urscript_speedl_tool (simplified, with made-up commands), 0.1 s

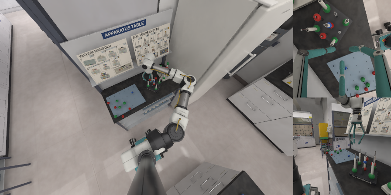R 18 887 652, -1 100 -1, -39 -1 -92, 45, tips 0 -28 199, 25 15 199, -25 14 199. Base. Camera 1109, 0 90 44, 100 0 0

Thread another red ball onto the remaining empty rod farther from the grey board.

speedl(in_tool([-0.079, 0.223, 0.002, 0.02, 0.02, -0.23]), a=5)
rq_move(190)
set_thumb([0.000, 0.000, 0.000])
set_index([0.000, 0.000, 0.000])
set_middle([0.000, 0.000, 0.000])
set_base([0.000, 0.000, 0.00])
